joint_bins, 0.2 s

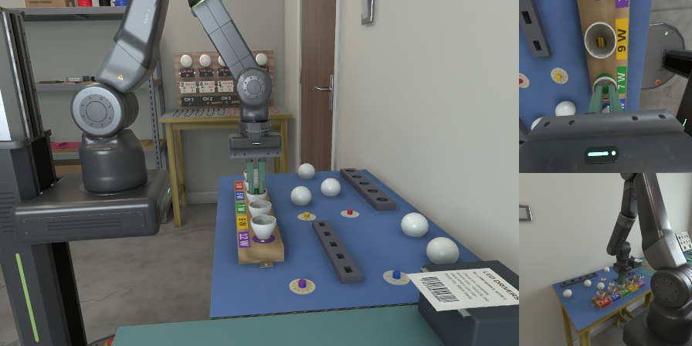R joints 5 34 116 0 30 86, 389 -95 874, 0 0 -100, -100 1 0, 11. Torso joints 472. Base. Camera 316 -899 1148, 10 95 -29, 99 -11 -2

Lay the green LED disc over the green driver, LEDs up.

128 129 128 128 127 128 60 128 128 128 128
